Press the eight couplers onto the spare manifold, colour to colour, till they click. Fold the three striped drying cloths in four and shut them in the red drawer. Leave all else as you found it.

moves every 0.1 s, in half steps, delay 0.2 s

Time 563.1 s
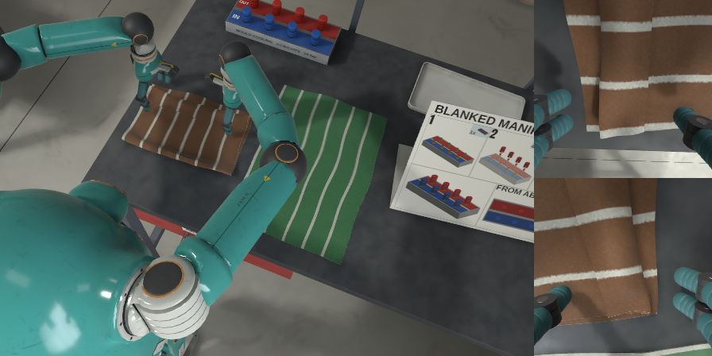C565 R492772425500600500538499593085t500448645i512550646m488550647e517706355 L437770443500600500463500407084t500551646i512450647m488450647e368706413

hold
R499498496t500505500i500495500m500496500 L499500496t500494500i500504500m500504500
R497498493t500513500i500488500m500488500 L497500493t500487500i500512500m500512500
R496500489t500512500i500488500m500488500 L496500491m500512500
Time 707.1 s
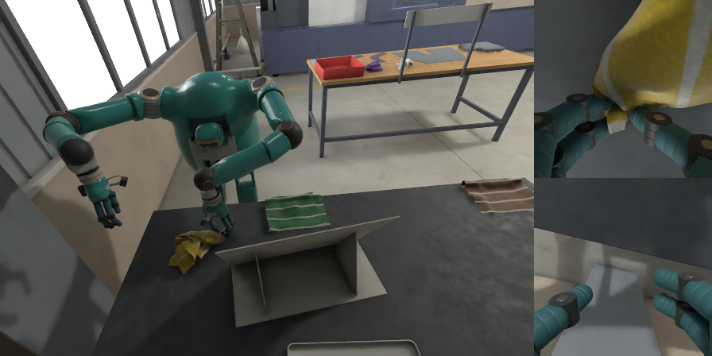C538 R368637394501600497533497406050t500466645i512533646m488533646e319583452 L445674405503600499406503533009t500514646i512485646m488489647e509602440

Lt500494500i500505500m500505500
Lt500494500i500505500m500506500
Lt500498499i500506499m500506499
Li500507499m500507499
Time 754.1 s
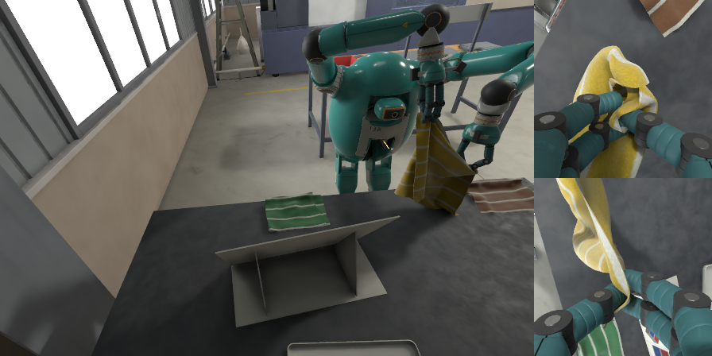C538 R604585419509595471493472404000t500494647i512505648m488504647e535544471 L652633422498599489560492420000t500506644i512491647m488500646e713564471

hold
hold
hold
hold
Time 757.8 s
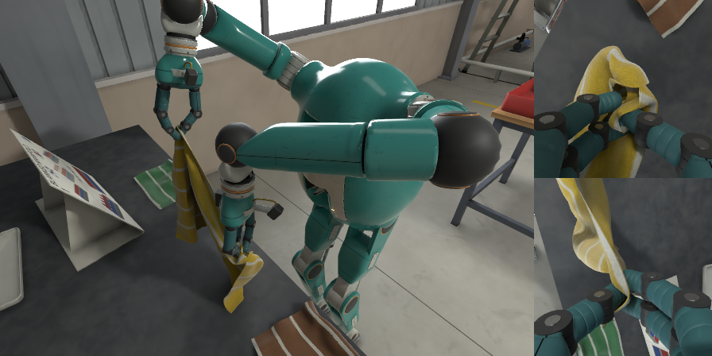C536 R451573392481595477417472451000t500494647i512505648m488504647e454532478 L481619353490599495468492406000t500509644i512490646m488496646e556551331

L502488494i500487500m500483500
L504488495t500504500
L504490495t500501500i500498500
L502494497
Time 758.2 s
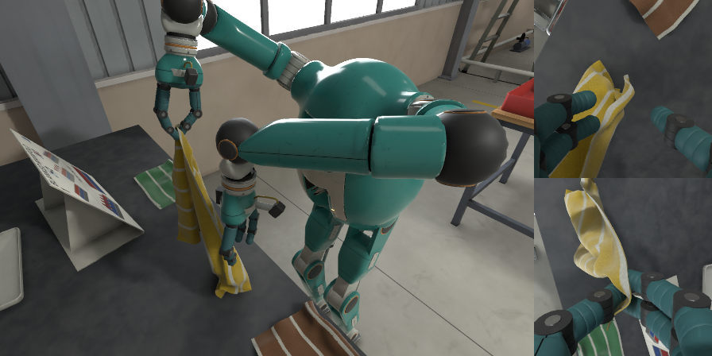C536 R451573392481595477417472451000t500494647i512505648m488504647e454532478 L481617352490599495468492406048t500534645i512468647m488469647e558550330

hold
hold
hold
hold
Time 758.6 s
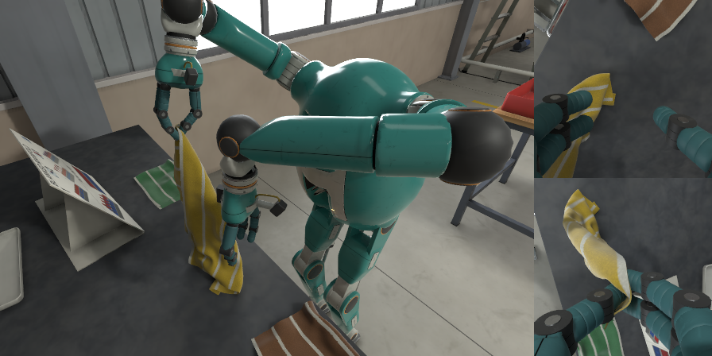C536 R451573392481595477417472451000t500494647i512505648m488504647e454532478 L482616351490599495467492406050t500534646i512467647m488467647e558550330

hold
hold
hold
hold
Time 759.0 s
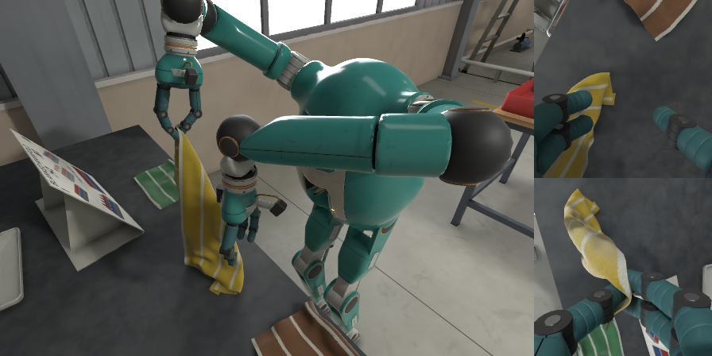C536 R451573392481595477417472451000t500494647i512505648m488504647e454532478 L482616351490599495467492406050t500534646i512467647m488467647e558550330

hold
R501496498502494501500 L503496500501506498500t500498500i500503500m500502500
R501492498502486504500 L505492496500516497500t500497500
R501486498505480506500 L506488492500526497500t500498500
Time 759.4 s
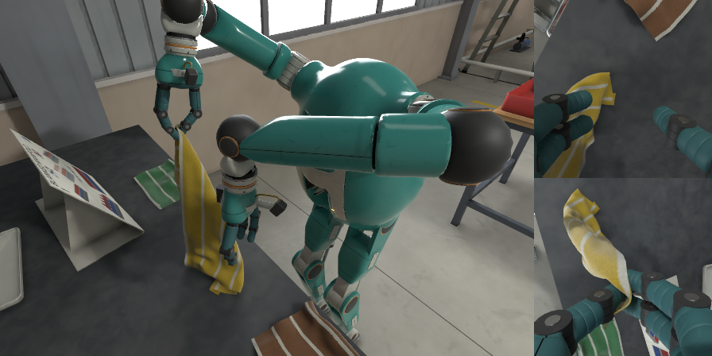C536 R451573392481595477418472451000t500494647i512505648m488504647e454532478 L482615351490599495467492406050t500534646i512467647m488467647e558550330

R500482500507474507500 L507486493500532497500t500495499i500503499m500504499
R500480497506472509500 L509484491500534497500t500499500i500501500m500501500
R500482497506472509500 L509484491500536497500
R500482497506472509500 L509484491500536497500t500502500i500499500
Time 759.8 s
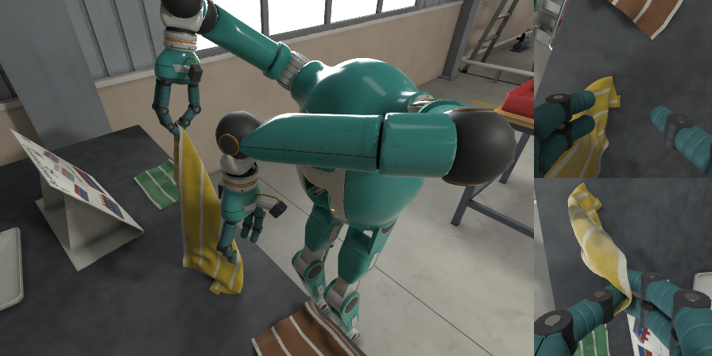C536 R451570391481595477428470437000t500494647i512505648m488504647e455532477 L483613350492600497449493414043t500530645i512470646m488470646e560550330

R501480498506472509500 L509484491500536497500t500501500
R501480498506472509500e508490496 L509484491500534497500
R500482497506472509500e508490496 L507484493501534496500e504492501
R500482497507472507500e507494493 L507484493501536496500
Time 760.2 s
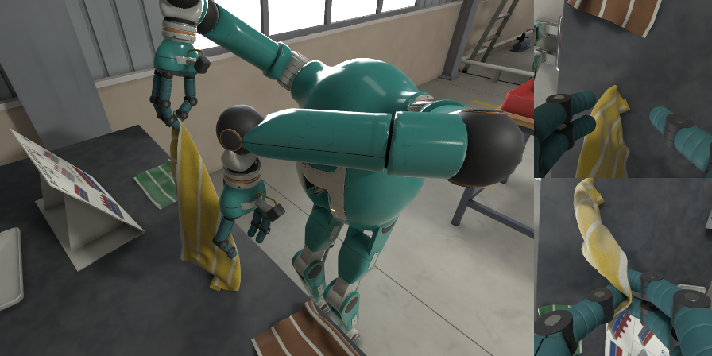C536 R451565391479595477446469422000t500495647i512505648m488504647e456530475 L485609348493600499427494431044t500531645i512470646m488470647e561550329

R501478498506472509500 L507480493500536497500
R500482500506472509500 L509484491500536497500
R498486499507472507500 L509488491500536497500
R500480497506472509500 L507484493500534497500
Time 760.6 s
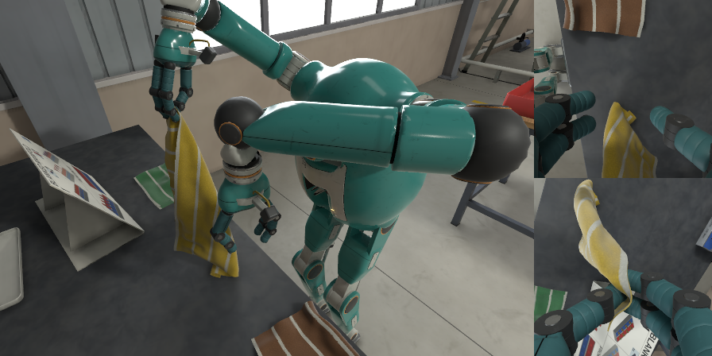C536 R451561390477595477466470411000t500495647i512505648m488504647e458529474 L487605346496600500412496453045t500531645i512469646m488470647e562549329

R500478497506472509500 L507482493500534497500
R501482498506472509500 L507482493500536497500
R501482498507472510500 L507486493498536496500
R500482497507472510500 L506486495496534499500
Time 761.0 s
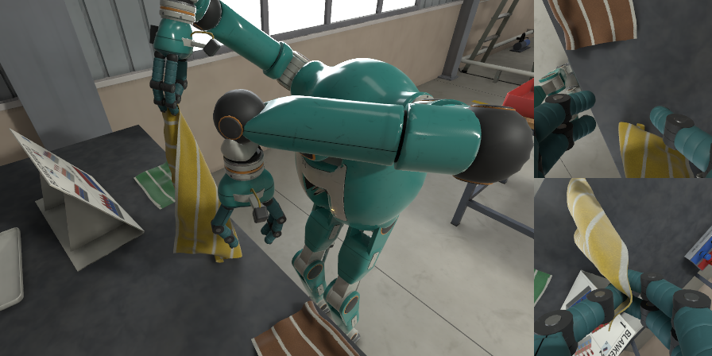C536 R451557390476594477487473405000t500495646i512505648m488504647e459529473 L489602345499600500402499478045t500531645i512469646m488470647e563549329

R500482497506472509500 L506486499495534504500
R500482500507472510500 L506486499494534505500
R500482500509472509500 L504488501492534504500
R501482498509472509500e511490495 L504488501492536504500
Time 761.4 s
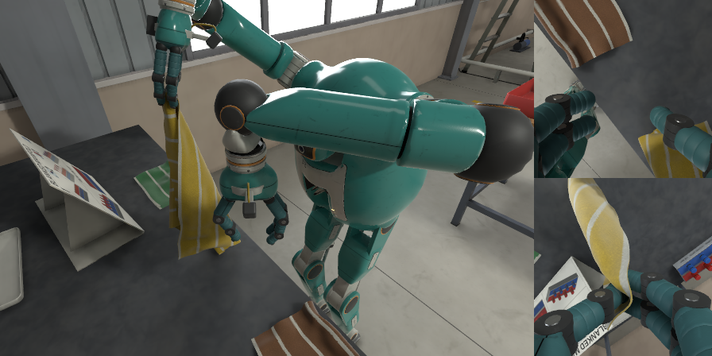C536 R451553389474594476510478403000t500495646i512505648m488504647e460528472 L490599344498600497400498505045t500531645i512469646m488470647e564549329

R500484497507472510500 L504488501493536503500
R501484498507472510500 L504488498495534504500
R501482498506474509500 L504486498494534505500
R501482498506474509500t500514493 L504490501494534505500e516494499
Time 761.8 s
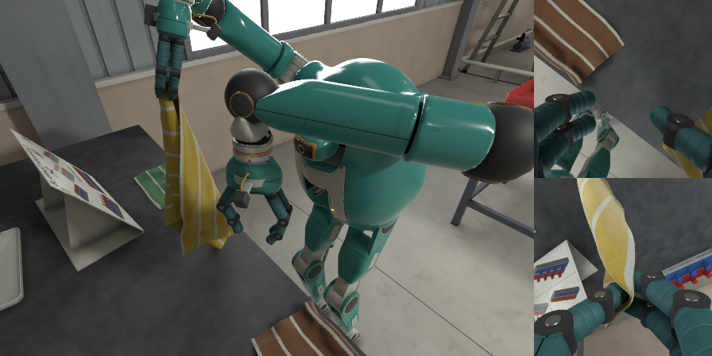C536 R451550389473593477531486406000t500495646i512505648m488504647e462526470 L491596344494600493405497531045t500531645i512469646m488470647e566548328

R500482497507472510500 L504490501492534504500e514492501
R498482499507472510500 L504488501492534504500
R498484499509472509500 L504488498495534504500
R500484497509472509500 L503488500495534504500
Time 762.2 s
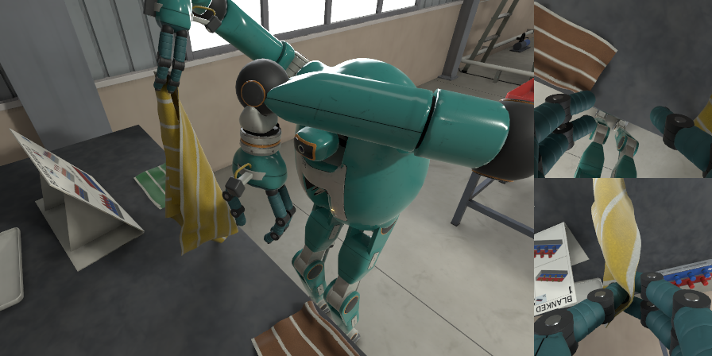C536 R451545389471592476551493414000t500495646i512505648m488504647e463525469 L492593344488599489416496555045t500531645i512469646m488470647e570547328

R501482498507472510500 L503488500494536505500
R501482498506474509500 L506488499492536504500
R500482500506474509500 L506488499492534504500
R498484499507472510500 L504488501494534505500
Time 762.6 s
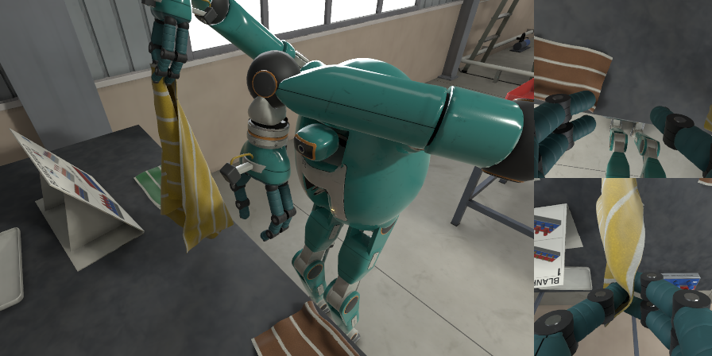C536 R451542388470592475568502427000t500495646i512505648m488504647e465524468 L492591344483598489434497575045t500531645i512469646m488470647e573548327

R500486497507472510500 L504490501494534505500
R501488498509474509500 L502492501496532509500
R501488498509474509500 L502492501498530516500
R500490497509474509500 L502494504499528522500
